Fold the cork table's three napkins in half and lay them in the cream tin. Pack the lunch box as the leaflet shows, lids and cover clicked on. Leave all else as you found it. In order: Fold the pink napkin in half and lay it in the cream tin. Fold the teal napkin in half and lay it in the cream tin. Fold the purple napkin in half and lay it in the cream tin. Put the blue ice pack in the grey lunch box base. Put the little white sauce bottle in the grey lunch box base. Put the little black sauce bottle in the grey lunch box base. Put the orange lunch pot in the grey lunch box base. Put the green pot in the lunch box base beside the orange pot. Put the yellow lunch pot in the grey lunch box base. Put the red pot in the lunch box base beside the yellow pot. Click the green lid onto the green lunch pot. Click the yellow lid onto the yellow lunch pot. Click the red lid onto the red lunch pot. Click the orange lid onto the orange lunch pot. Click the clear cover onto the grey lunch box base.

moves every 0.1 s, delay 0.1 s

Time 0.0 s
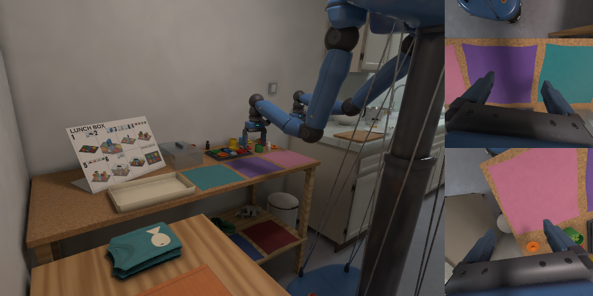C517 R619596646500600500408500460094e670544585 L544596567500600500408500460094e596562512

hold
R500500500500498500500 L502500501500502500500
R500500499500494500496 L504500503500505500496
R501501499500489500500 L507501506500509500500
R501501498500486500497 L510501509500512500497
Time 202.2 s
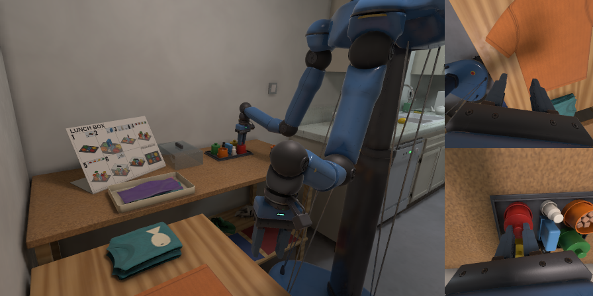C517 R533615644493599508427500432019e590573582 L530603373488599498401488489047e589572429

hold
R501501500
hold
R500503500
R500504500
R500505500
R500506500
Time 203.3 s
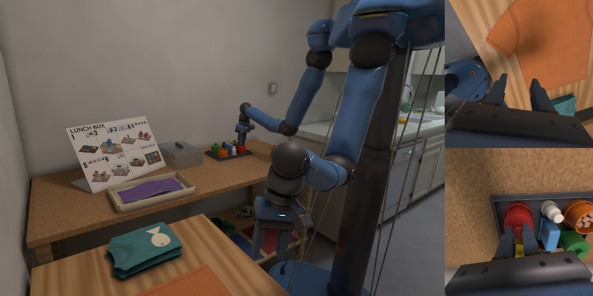C517 R533615644493599508427500432019e590573582 L530603373488599499401488489047e589572429

hold
hold
R500507500
R501506500
R501504500
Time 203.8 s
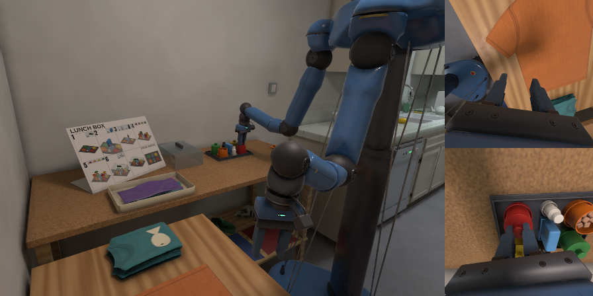C517 R533615644492599508427500432019e590573582 L530603373488599499401488489047e589572429

R501501500
R501499500
R501496499
R500495499
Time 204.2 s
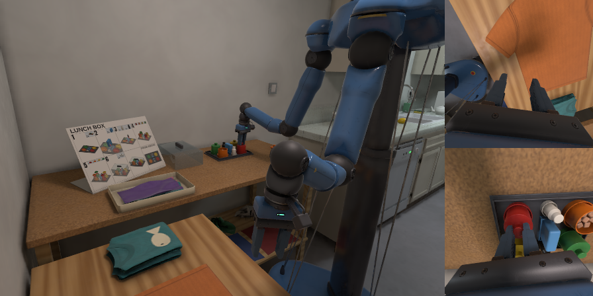C517 R533615644493599508427500432019e590573581 L530603373488599498401488489047e589572429

R500496500
hold
hold
R500499500
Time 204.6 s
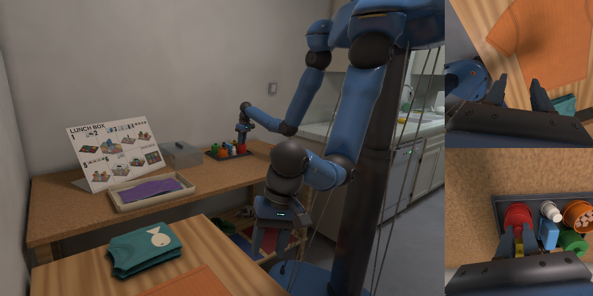C517 R533614644493599507427500432019e590573582 L530603373488599498401488489047e589572429

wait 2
R500501500
R500503500
R500503500
R500503500
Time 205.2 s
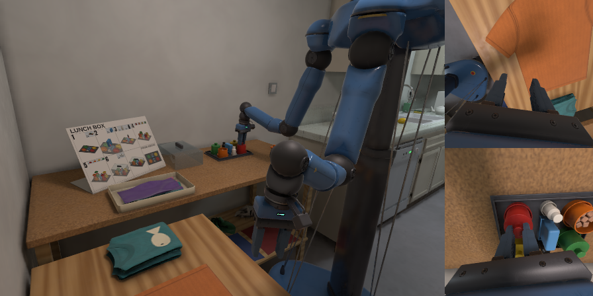C517 R533615644493599507427500432019e590573582 L530603373488599498401488489047e589572429

hold
hold
R501500500500500500520
hold
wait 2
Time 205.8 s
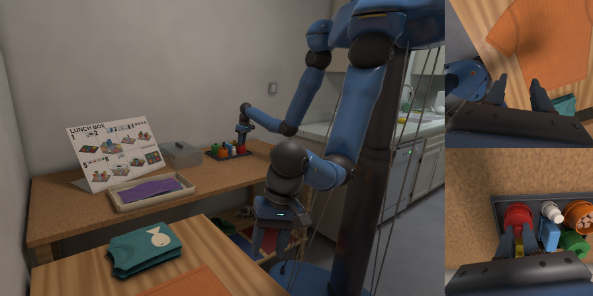C517 R533615644493599508427500432019e590573581 L530603373488599498401488489047e589572429

hold
R500500500
hold
hold
R500491499
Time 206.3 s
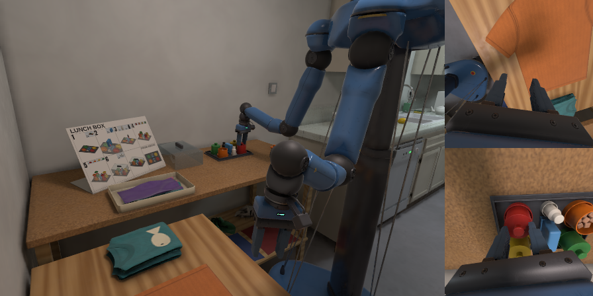C517 R533615644493599508427500432039e590573581 L530603373488599498401488489047e589572429

R503482500
R514482507500503500500
R527488515500507500500
R533495519500509500500
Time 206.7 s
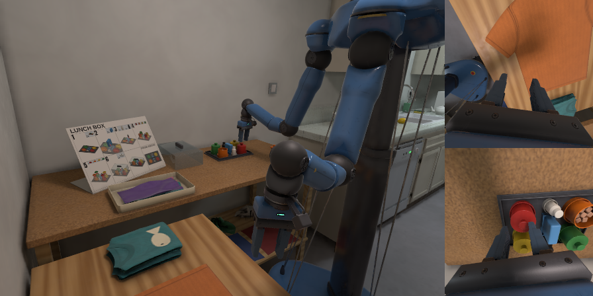C517 R537609646493599508424500435039e591573582 L530603373488599499401488489047e589572429

R534499521500509500500
R534501522500508500500
R535502522500509500500
R534503521500509499500
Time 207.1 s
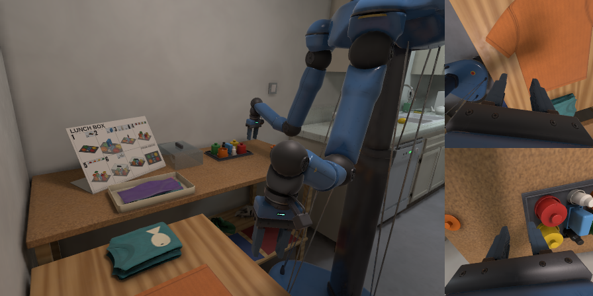C517 R553609655493599509416499445039e595573584 L530603373488599499401488489047e589572429

R534503521500508499500
R534505521500508499500
R534506521500509499500
R533507521499509500500
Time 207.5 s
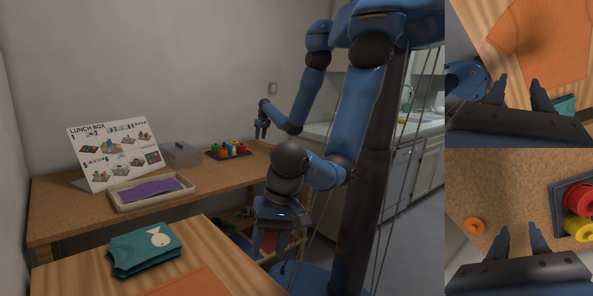C517 R568611665495600509410500457039e599573587 L530603373488599499401488489047e589572429

R533508520499508500500
R534509520500508499500
R534509520500508499500
R533510520500508500500
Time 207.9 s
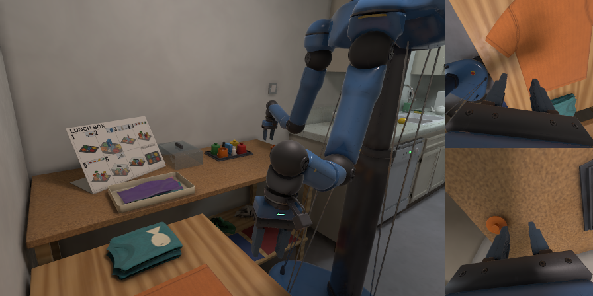C517 R583615674497600508405499469039e602571592 L530603373488599499401488489047e589572429

R530512518500508500500
R522513514501506500500
R512513507501503499500
R505508503
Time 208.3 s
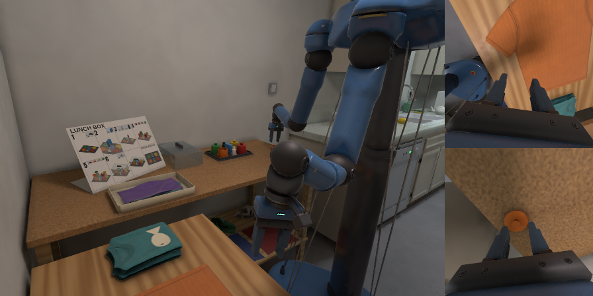C517 R594620681497600508402499479039e605569597 L530603373488599498401488489047e589572429

hold
R500499500500500500500
hold
R500500500
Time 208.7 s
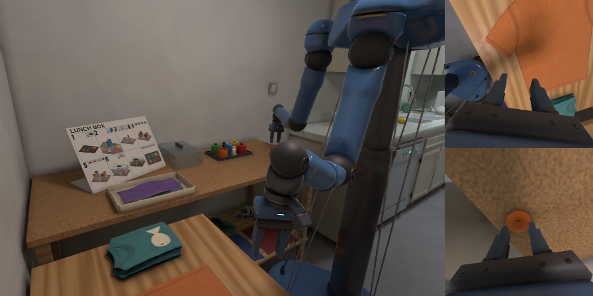C517 R595622682498600508402500479039e606569598 L530603373488599498401488489047e589572429

R500503500
R500505500500500500497
R500507501
R500509501
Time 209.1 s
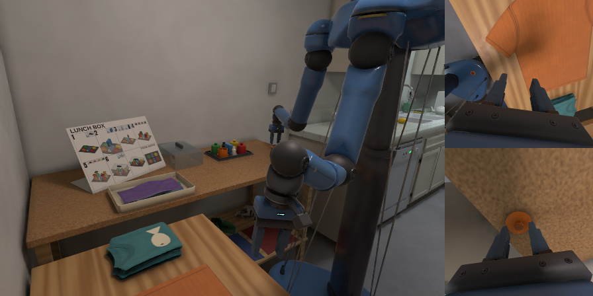C517 R595623682498600508402500479039e606569598 L530603373488599498401488489047e589572429

R500510501
R500510501
R500507501
R500504500
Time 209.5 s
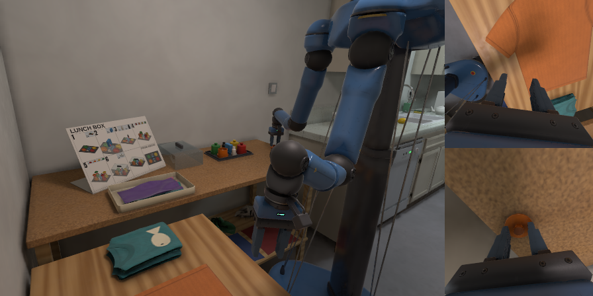C517 R595628682498600508402500479036e606569598 L530603373488599498401488489047e589572429

R500502500500500500497
hold
hold
hold
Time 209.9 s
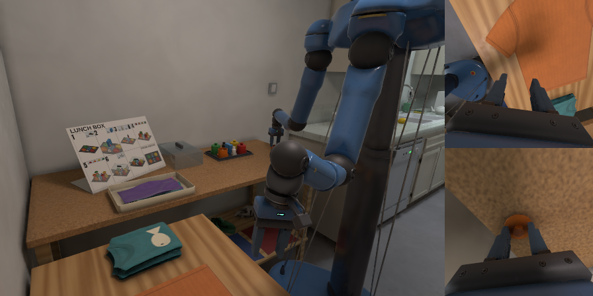C517 R595629682498600508402500479036e606569598 L530603373488599498401488489047e589572429

hold
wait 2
R500500500500500500494
hold
R500500500500500500494
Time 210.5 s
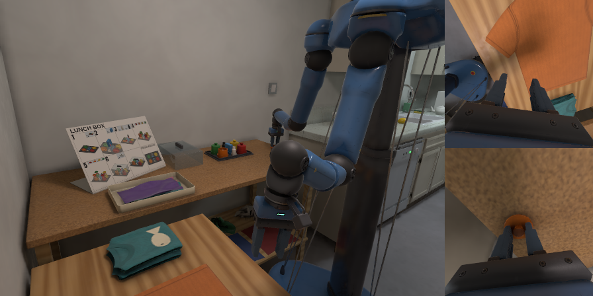C517 R595629682498600508402500479027e606569598 L530603373488599498401488489047e589572429

hold
R500499500500500500494
hold
hold
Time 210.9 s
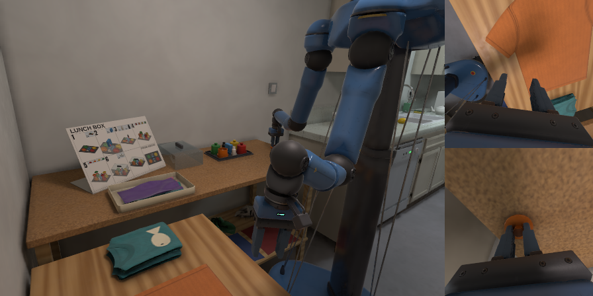C517 R595628682498600508402500479020e606569598 L530603373488599498401488489047e589572429

R500500500
R500500500500500500494
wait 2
R499490498
R496480496
R489476491500497500500
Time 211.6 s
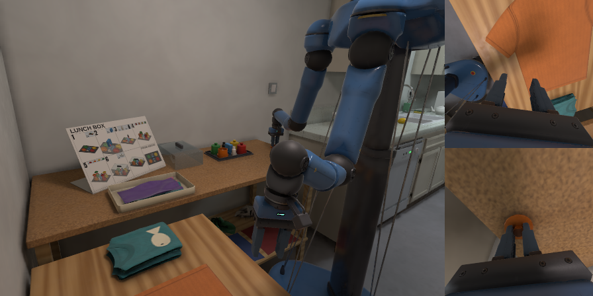C517 R594627682498600508402500479019e606569598 L530603373488599498401488489047e589572429

R481476486500493500500
R473478482500492500500
R468481479499491500500
R467485479499491501500
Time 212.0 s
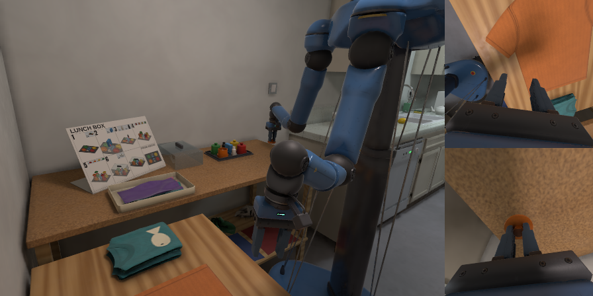C517 R586616676498600509404500471019e603571594 L530603373488599498401488489047e589572429

R467488479500491501500
R467488479500492500500
R468489479500492500500
R467491478499491500500
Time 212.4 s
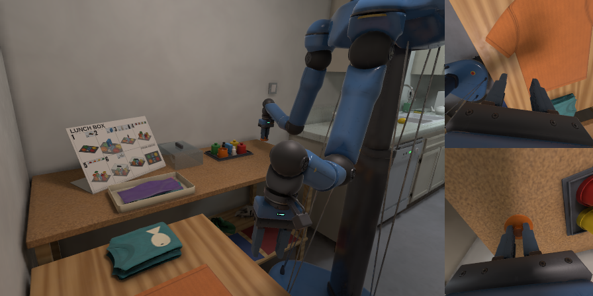C517 R572610666496600508409500459019e600572589 L530603373488599498401488489047e589572429

R466492478499491500500
R466493479500492501500
R466495479500492501500
R466497478500492500500
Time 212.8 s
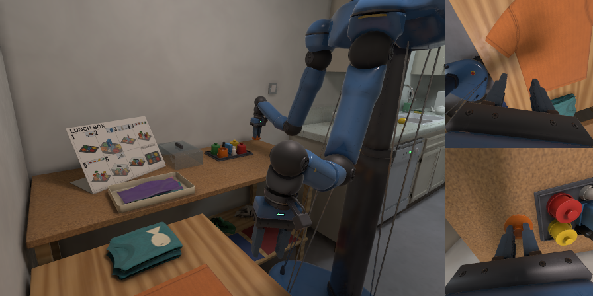C517 R557606657495600508415500447019e596573586 L530603373488599498401488489047e589572429

R466499478500492500500
R466499479500491501500
R466499479499491501500
R465499479499492500500
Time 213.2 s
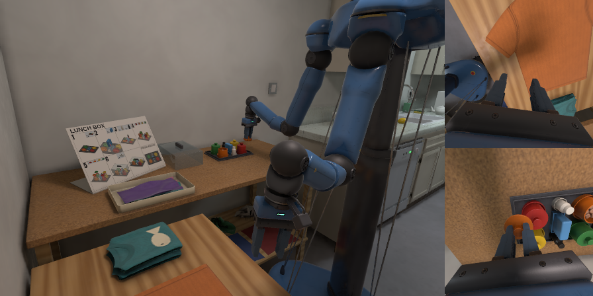C517 R542606647494600507423500436019e592573583 L530603373488599498401488489047e589572429

R465499479500492500500
R466499479500492501500
R466500478500493501500
R465501478500493500500
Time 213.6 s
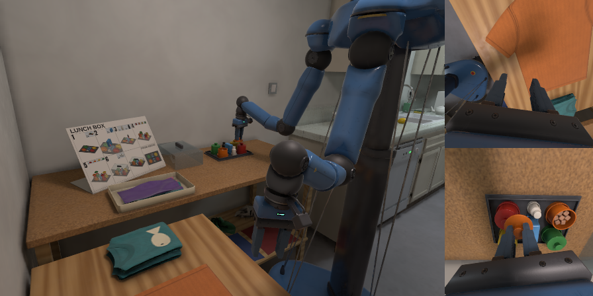C517 R526606637494600506431500427019e586571582 L530603373488599498401488489047e589572429

R464502478500493500500
R465504480500493501500
R469506482500493501500
R478509486500495500500
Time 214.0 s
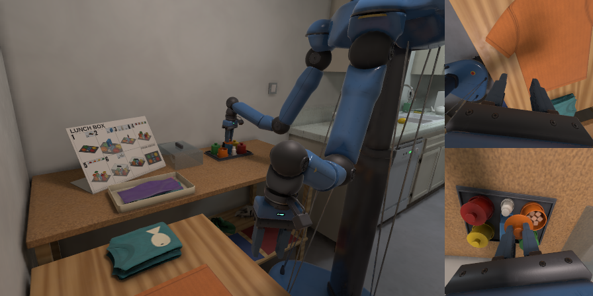C517 R510607627493600506440500420019e579569581 L530603373488599498401488489047e589572429

R487511491
R494507497
hold
hold
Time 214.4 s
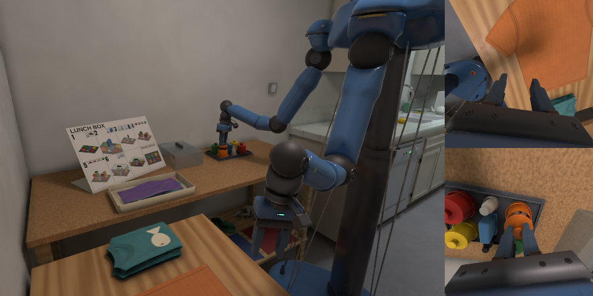C517 R503611623493600505443500418019e575568580 L530603373488599498401488489047e589572429

hold
R500500500500499500500
hold
R500501499
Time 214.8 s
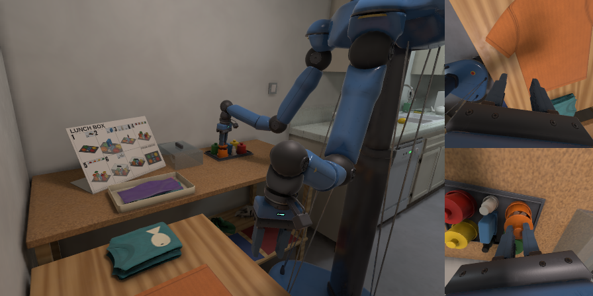C517 R503611623493600505444500417019e575568580 L530603373488599498401488489047e589572429

R500503499
R501504500
R501505500
R500505500
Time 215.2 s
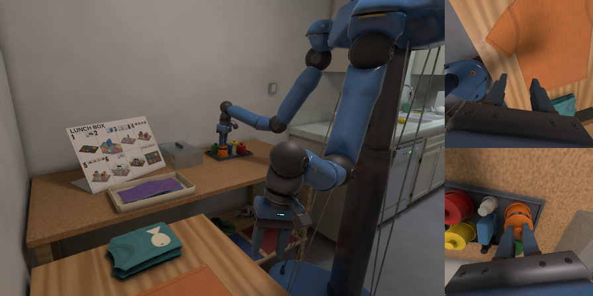C517 R503612623493600505444500417019e575568580 L530603373488599498401488489047e589572429

R500505500
R500505500
R500504500
R500503500
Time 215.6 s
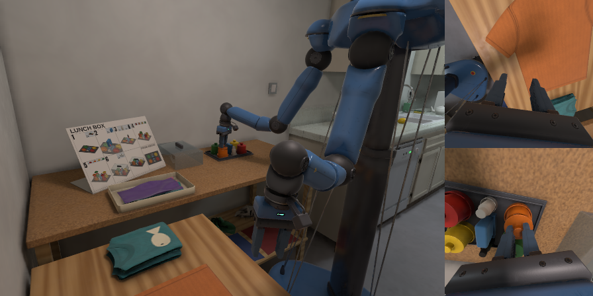C517 R503614623493600505444500417019e576568580 L530603373488599498401488489047e589572429

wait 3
R501501500
hold
R500502500
R500504500
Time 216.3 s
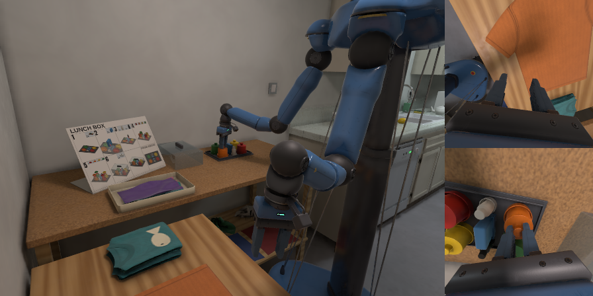C517 R503615623493600505444500417019e576568580 L530603373488599499401488489047e589572429

R500505500
R500506500
R500507500
R500508500
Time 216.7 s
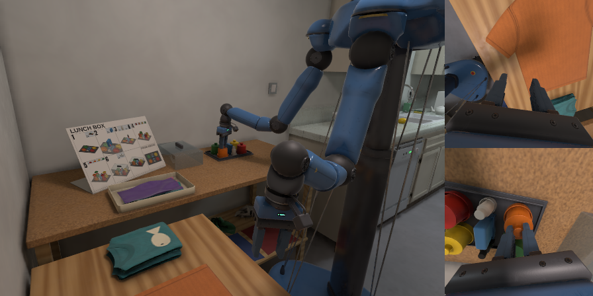C517 R503615623492600505444500417019e576568580 L530603373488599499401488489047e589572429

R500509500
hold
hold
hold
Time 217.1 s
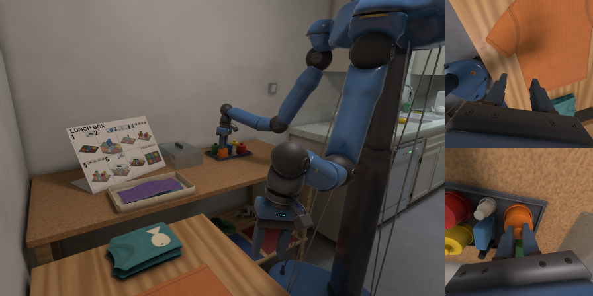C517 R503616623492600506444500417019e576568580 L530603373488599499401488489047e589572429

R500507500
R500506500
R500503500
R500501500
R500498500
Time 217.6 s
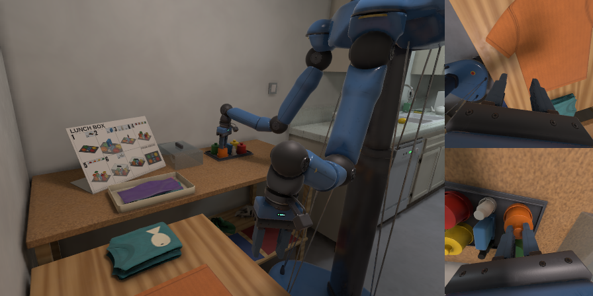C517 R503616623492600505444500417019e576569580 L530603373488599499401488489047e589572429

R501496500
R501495500
R501496500
R500497500
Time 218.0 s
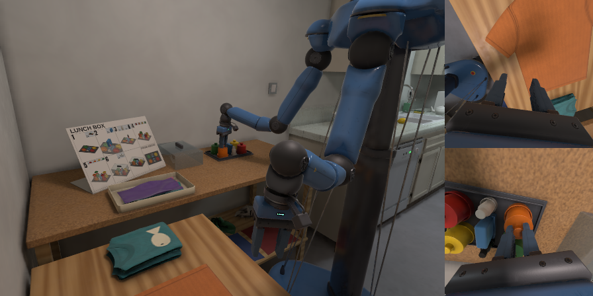C517 R504614623493600505444500417019e576569580 L530603373488599498401488489047e589572429

hold
hold
hold
R500501500
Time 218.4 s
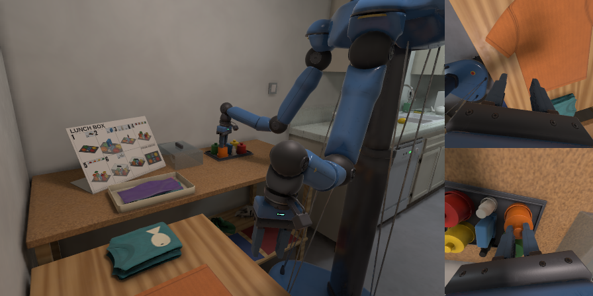C517 R503614623493600505444500417019e576568580 L530603373488599498401488489047e589572429

R500503500
R501504500
R501503500
hold
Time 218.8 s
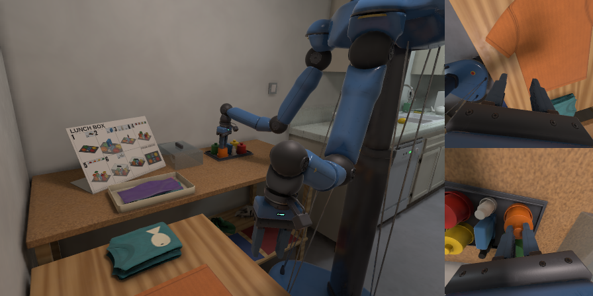C517 R504615623493600505444500417019e576568580 L530603373488599498401488489047e589572429

R500500500
hold
hold
R500500500500500500521
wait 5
